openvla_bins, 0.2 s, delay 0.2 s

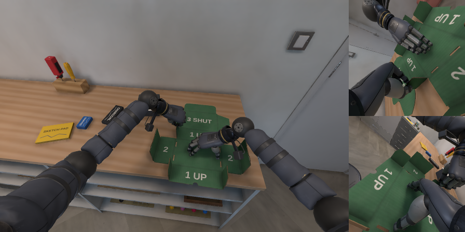R 130 172 689, -3 70 72, -99 -13 9, 96, tips 16 -13 122, 21 104 125, 4 109 124, -13 107 121, -28 104 102. L 15 41 756, 6 40 92, -99 -11 11, 0, tips 15 -38 125, 16 -54 126, 6 -43 74, -10 -40 66, -21 -39 60. Base. Camera 622, 0 -71 -70

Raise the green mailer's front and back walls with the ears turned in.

128 128 128 128 128 128 237 128 128 128 128 128 128 128 127 128 128 128 128 128 128 128 126 135 116 136 129 127 1 128 118 123 130 137 123 128 128 127 128 128 127 128 128 127 128 128 128
